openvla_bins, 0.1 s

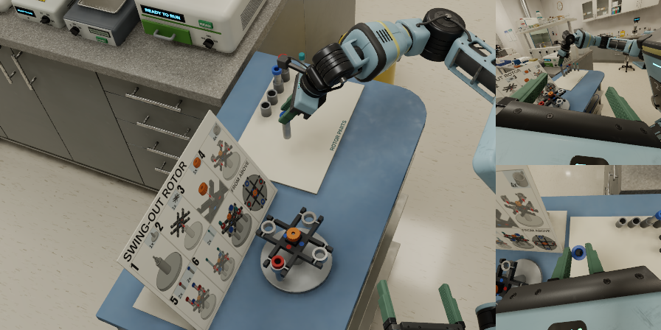R 89 -123 1545, -44 44 78, 17 -81 55, 27. L 289 218 1130, -9 -76 64, 96 10 26, 110. Base. Camera 2296, -11 -58 -81

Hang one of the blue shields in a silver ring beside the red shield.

131 142 115 128 124 121 44 128 128 128 128 128 128 255 128 128 128
